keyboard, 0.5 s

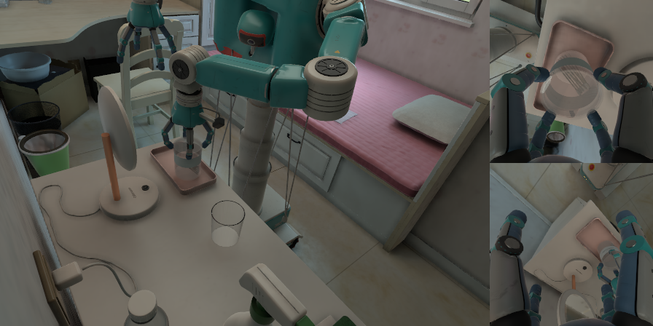R -213 305 800, 0 100 0, 61 0 -79, 126, tips 0 -73 123, 72 0 123, 0 72 123, -72 0 123. L -92 469 656, -3 100 4, 23 4 -97, 69, tips 0 43 123, 43 0 122, 0 -39 123, -40 0 123. Camera 574, 7 61 79, 99 -12 0

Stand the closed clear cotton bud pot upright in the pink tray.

L> f8 x15 thumb 0 10 4 index 14 -2 8 middle 0 -13 8 ring -13 -2 8
